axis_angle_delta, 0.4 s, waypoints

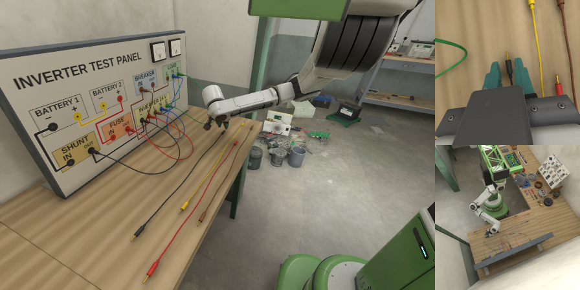R 682 -310 53, 0 -58 -82, -100 1 0, 24. Base. Camera 388 475 518, 31 -76 -57, -91 -41 5

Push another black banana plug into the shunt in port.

position: 0.0 0.0 -3.5; rotation: 0.54 0.80 0.26 0.6; gripper: 1.8
